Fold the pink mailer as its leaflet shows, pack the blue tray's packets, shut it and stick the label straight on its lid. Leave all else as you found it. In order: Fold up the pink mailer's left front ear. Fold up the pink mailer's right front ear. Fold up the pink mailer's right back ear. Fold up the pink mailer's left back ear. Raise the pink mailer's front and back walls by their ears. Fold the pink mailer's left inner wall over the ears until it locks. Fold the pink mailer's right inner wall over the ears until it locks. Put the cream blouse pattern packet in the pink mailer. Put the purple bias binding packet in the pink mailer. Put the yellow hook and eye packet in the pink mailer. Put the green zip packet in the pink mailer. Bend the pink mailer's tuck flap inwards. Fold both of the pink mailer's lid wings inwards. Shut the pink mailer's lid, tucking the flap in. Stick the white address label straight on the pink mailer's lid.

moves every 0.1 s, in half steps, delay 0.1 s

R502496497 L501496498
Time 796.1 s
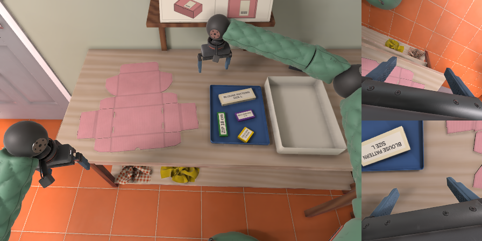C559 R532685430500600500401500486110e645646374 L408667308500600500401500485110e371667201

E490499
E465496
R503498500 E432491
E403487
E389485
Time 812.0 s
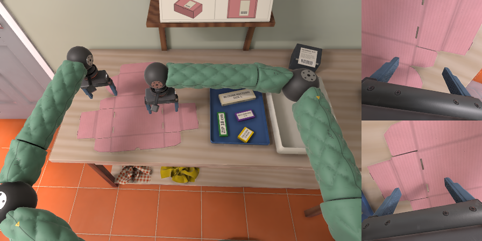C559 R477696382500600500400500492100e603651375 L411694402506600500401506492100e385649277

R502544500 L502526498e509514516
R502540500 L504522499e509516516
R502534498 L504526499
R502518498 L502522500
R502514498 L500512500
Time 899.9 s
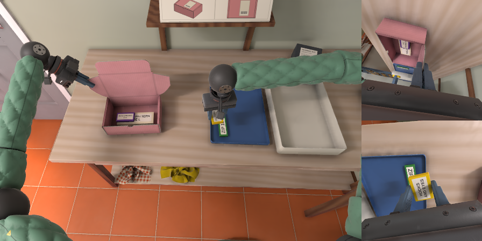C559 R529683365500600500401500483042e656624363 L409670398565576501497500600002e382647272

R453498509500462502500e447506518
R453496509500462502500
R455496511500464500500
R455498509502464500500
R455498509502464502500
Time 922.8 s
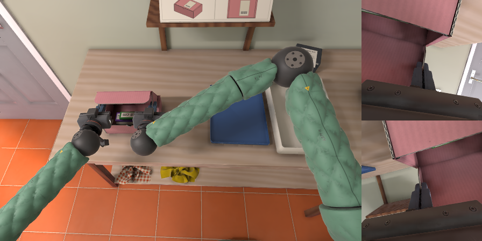C559 R470679380504530595400498505002e581619366 L418678380497529596400503496002e362656217

R504510493520502500500 L504516491516500501500
R503506495512500500500 L503512495508500500500
R503502496506500501500 L505506497502500500500
hold
hold
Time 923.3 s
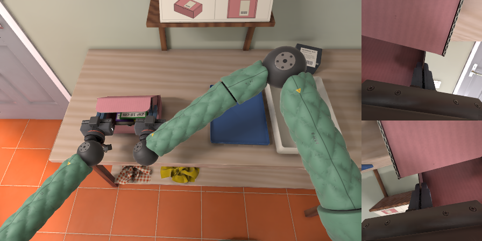C559 R470682378504517598400496505002e574616363 L419681379498516599400503497002e362665213

L502496498500500500500
hold
hold
hold
L502496498500500500540
L502496498500500500540
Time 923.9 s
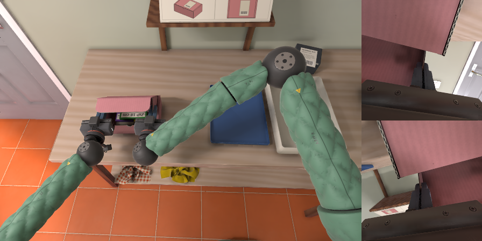C559 R470682378504518598400496505002e574616363 L418681379498517599400503497002e362664213

L502498498500500500540
L502496498502500500537
hold
L502496498500500500500
hold
L494494470491508506500
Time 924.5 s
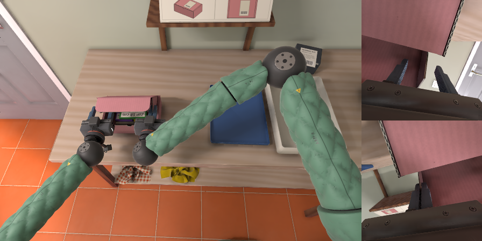C559 R469682378504518598400497505002e574616363 L418681378498516599400503497062e362665212

L484490438484516517500
R503496496502500500500 L473486440481522523500
L472488466481524523500
L472488486481524523500e503462486
L473490495482522521500
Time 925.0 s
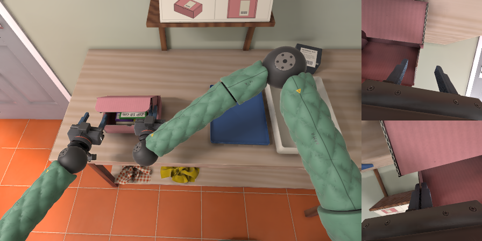C559 R470682378504517598400497505002e574616363 L413680368509529595401489513062e361655199

L476486495484522521500
L480480496484522521500
L486478497481522523500
L492474498481524523500
L496472499481524523500
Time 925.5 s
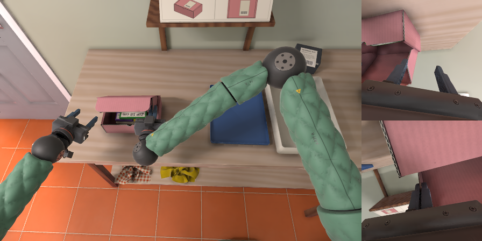C559 R470682378504517598400497505002e574616363 L406676367521549584412472538062e362645199

L498470502483522523500
L502470502483522523500
R502496498 L506466501481522523500
L512464502482522521500
L518464504482524521500e508462551
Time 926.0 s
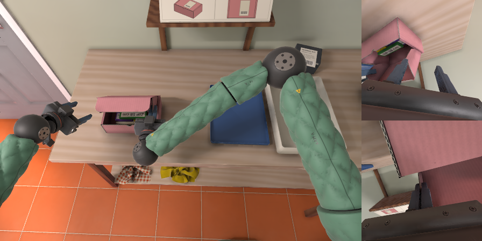C559 R469682378504518598400497505002e574616363 L405669368525566571428464559062e363640205

L526462505483524523500
L529458506483522523500
L535464507481522523500
L540466506481522523500
L554478505481522523500
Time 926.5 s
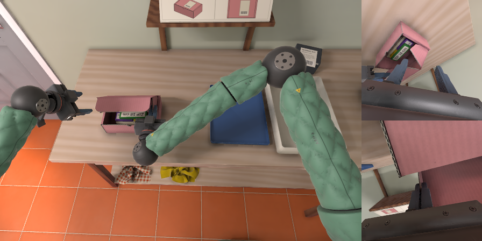C559 R470682378504518598400497505002e574616363 L411660369524581553450463579062e366629219

L565492503483522523500e525460568
L573498502483524523500e529458571
L579498501483524523500e532460574
L579500501483522523500e536462576
L575500503482522521500e538464577
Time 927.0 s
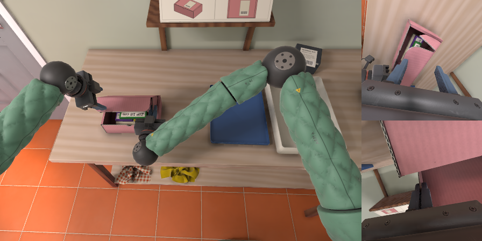C559 R470682378504518598400497505002e574616363 L431658371513594532480470593062e375614239

L566508505481522523500e541468580
L551520510483522523500e540480577
L533530509487516516500e529496561
L513532505491506506500e513508537
L502524500e502514519
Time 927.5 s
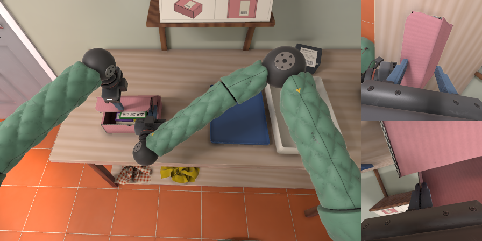C559 R470682378504518598400497505002e573616363 L444662373500598517500483598062e382608252

hold
hold
hold
hold
hold
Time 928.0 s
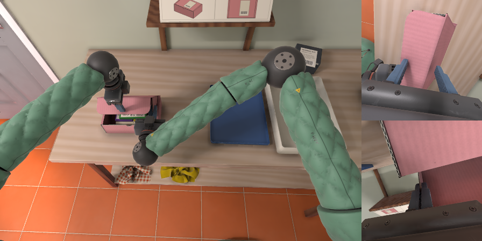C559 R470682378504517598400497505002e574615363 L444665373500599516501484599062e383609254

hold
L506498501
hold
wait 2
R502496498502500500522
hold
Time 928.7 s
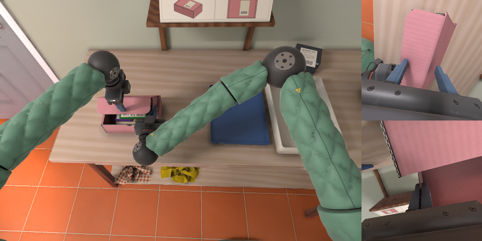C559 R470682378504518598400497505002e574616363 L444666373500599515501485599062e383609254

hold
hold
hold
hold
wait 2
R503498486e487496495
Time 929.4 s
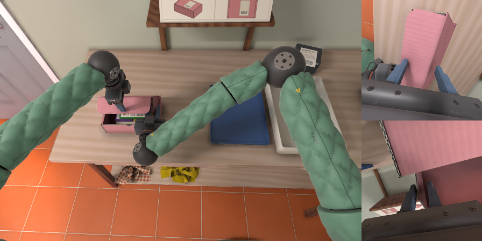C559 R470682378504517598400497505024e573616363 L444666373500599515501485599062e383609254

R500506451498496500500e463460472
R505510425494492499500e457438459
R519506434488484498500e498456479
R537504458485478495500e547478507
R554504486483474495500e584488521
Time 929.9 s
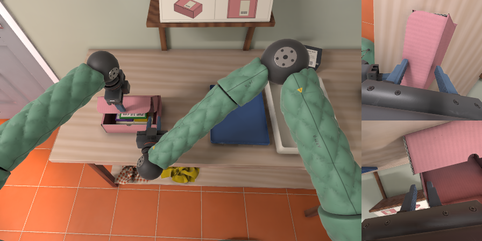C559 R472684365496523597400498496024e569604357 L444665373500599516501484599062e383609254

R552506514482474496500e602504528
R531508547482474496500e607524536
R506508564485474495500e592530530
R488508553485476495500e562522518
R480508529488480498500e535518511 L498500498498500500500
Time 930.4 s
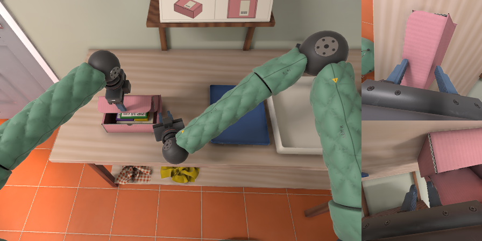C559 R479687374474538589404501472024e595604363 L444666373500599515501485599062e383609254

R487510512494490499500 L498506500494502499500
R500516502 L502514502
R502518498 L503518507504500501500
R502516498 L502518509514500501500
L502522509514500501500
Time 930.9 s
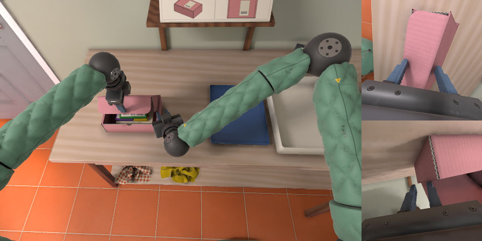C559 R476690376468541586406500466024e599607365 L444669375500599517501483598062e382611255

L502526511510500500500
R504516503 L502528513508500500500e498514508
L502530509510500500500
L502528500516500499500
L502532492525500499500
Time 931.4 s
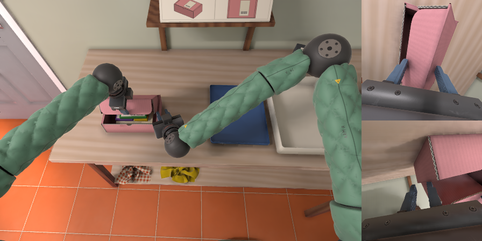C559 R477690377468540586406499465024e599608365 L444676377500597526502474597063e381614254

L500532490529500500500
L500530490529500500500
L502528492527500499497
L501522494522500500496e484524476
L501516494516500499500e489518484
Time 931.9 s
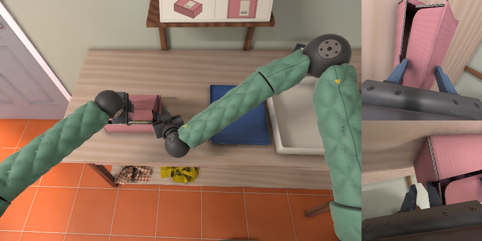C559 R476690377468540586406499466024e599608365 L444684374501587549501451587059e374622244

L503506496510500500503
hold
L502498498
hold
L502498500500500500497
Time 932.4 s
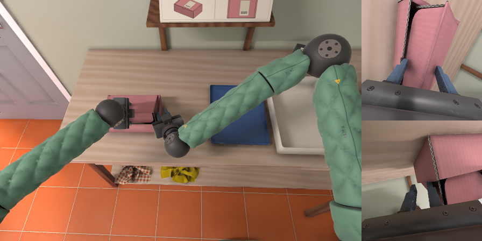C559 R476690377468540586406499465024e599608365 L444686373501584555501445584063e372624241

hold
L502498500502500500496
hold
L502498498500500500503
hold
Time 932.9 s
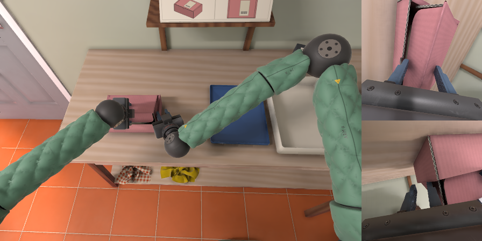C559 R476690377468540586406499466024e599608365 L444686373501583555501445583059e372624240

hold
L502508492485498501504
L501516484471498500500
L501516486463500501500
R504512499 L502512490463500501500e523482547
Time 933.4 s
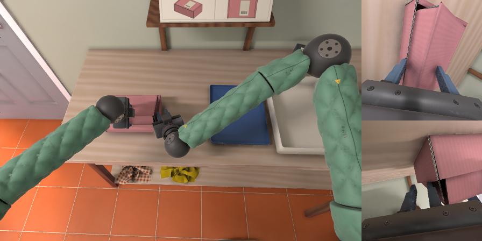C559 R476690377468540586406499466024e599608365 L444688371501592540501460592066e374622245

R504498499e496496497 L502504492465500501500e527482550
R509480498495500493500e505482493 L502502492465500501500e526488552
R530456494493496482500e530458483 L502502492463500501500e528492556
R557442489491492472500e554438476 L504502493463500501500e531492561
R578452497492492470500e572448478 L505502495465500501500
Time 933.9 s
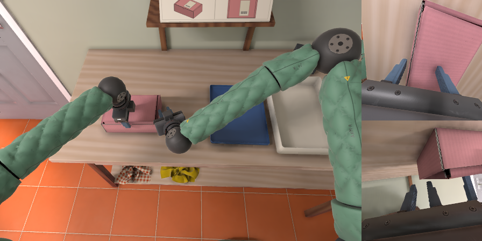C559 R481684376470546584407506463024e603602363 L443690370500599510501490599066e380618254

R587470511493494472500e577468483 L505504497467500502500
R595486525494494476500e587482485 L502508498480500500500
R600496532494494478500e593490486 L502510500
R601500534494496478500e592500488 L500508498
R601500534494496480500e589502485 L500504498
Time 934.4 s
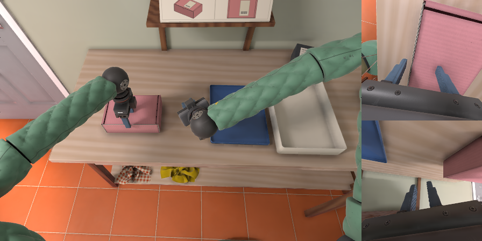C559 R505679382477557579414525456024e627591356 L444691369500600492502508600066e385617263

R605502537494496480500e592502480 L500488498
R601500534496496481500e589512481 L502468500
R603500535496496481500e602544490 L504452513
R603498535496496481500e602554492 L510446531504500501500
R607502538494496478500e602566492 L516446552506500501500
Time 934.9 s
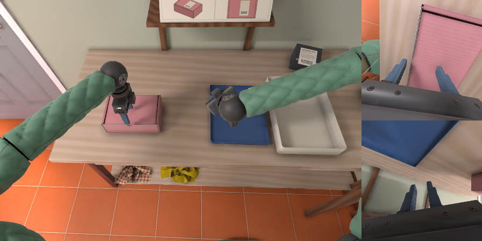C559 R533680392485564575422539451024e655594350 L444684372500600492501508600066e386614264

R601500534496494481500e595560484 L520450565508500500500
R605502537496496481500e593568482 L517454567508500500500
R603498535496496479500e582556476 L515460556508500502500
R599498534494496478500e571542471 L511470539506500501500
R597496534496496481500e569554473 L506480522
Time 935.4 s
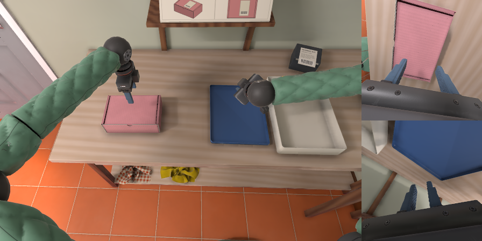C559 R564680403495571571434551445024e688611341 L449672389500600499501501600066e395609274

R599498534496494481500e567554471 L502490509502500498500
R599500534496494481500e553538468
R597498534496496479500e551544471 L496498497
R602496532496496479500e549552471
R599498534496496481500
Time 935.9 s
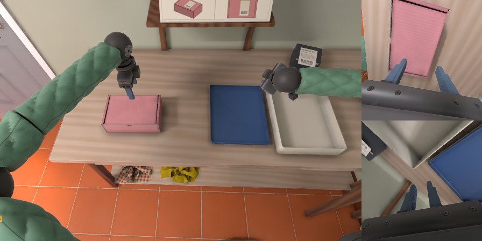C559 R592681413505574567448559439024e707626330 L450671390500600500502500600066e396609275

R599498534496496481500
R601496534496496479500
R601496534496496479500
R599496534496496479500e527536477
R599498534496496481500
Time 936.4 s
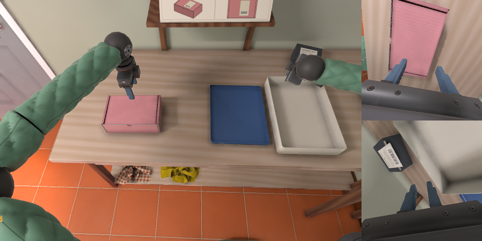C559 R618681422515575565461565434024e716633322 L450671390500600500502500600066e395609275

R590498530495496483500
R575494525497496483500
R550494516498498487500
R533496509499498494500
R516496503
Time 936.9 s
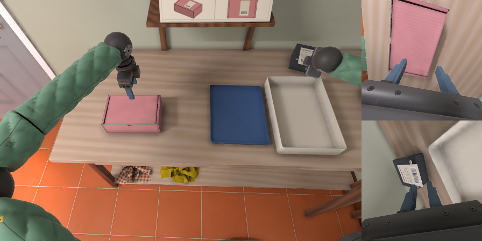C559 R638681429523575562472567431024e723641315 L450671390500600500502500600066e395609275

R502496498500500498500
hold
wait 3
R498496498
L497498495
hold
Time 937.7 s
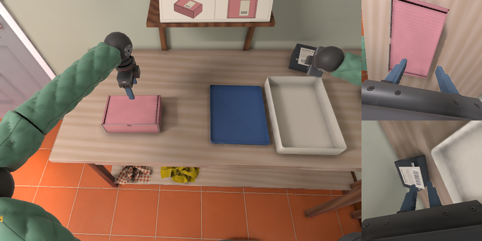C559 R639681430524574563473567431024e723641314 L450671390500600500502500600066e395609275

hold
hold
R501516515513502494522
R506534532527502489500
R509534536531502488500
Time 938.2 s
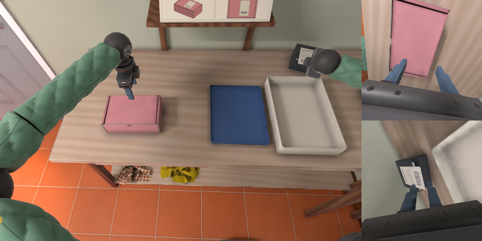C559 R639684432526569567475572435024e723642315 L449671390500600500501500600066e395609275

R509524536529500489500
R511508535524500491500
R514496533520500492500
R509494518
hold
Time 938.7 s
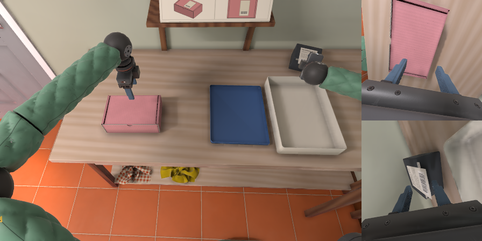C559 R643688442532551580481586453046e722644317 L449671390500600500502500600066e395609275

R500494498
hold
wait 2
R498496498502500500460
R498496498502500500460
R498496498500500500460
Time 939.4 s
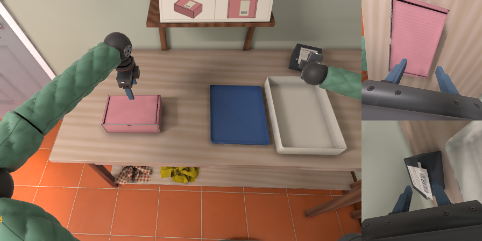C559 R643688443532550581481587454046e722645317 L449671390500600500501500600066e395609275

hold
hold
R500494498500500500460
R501494496500500500478
hold
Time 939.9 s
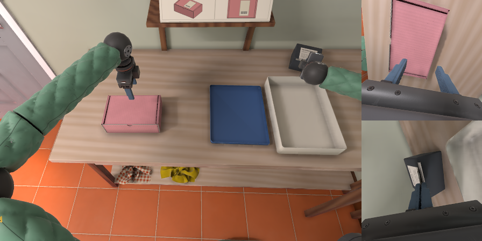C559 R643688443532550580481586453001e722645317 L449671390500600500502500600066e395609275

hold
hold
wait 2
R499470496 L498496498500500500460
R497440493 L498496498500500500460
R492418488 L499496496500500500460
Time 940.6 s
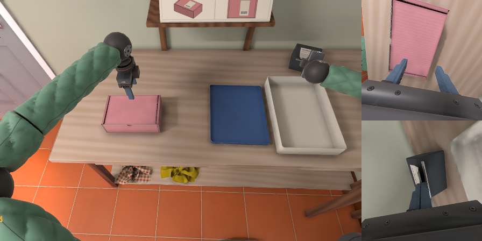C559 R643682442532550580481587454000e722644317 L449671390500600500502500600043e395609275

R481414484 L499498496502500500471
R456438477502500498500
R429468469502498498500 L498498500500500500500
R411488464502496498500e463470544 L498498500
R404494460504494499500e456468548
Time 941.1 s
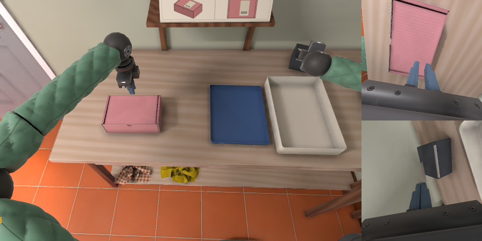C559 R631669437531549581482587454000e719640320 L449671390500600500501500600014e395609275

R402494458504494499500e453470550
R400496458504494499500e444466554
R404496461504496501500
R402496460504496501500
R402498458504494499500e434472556
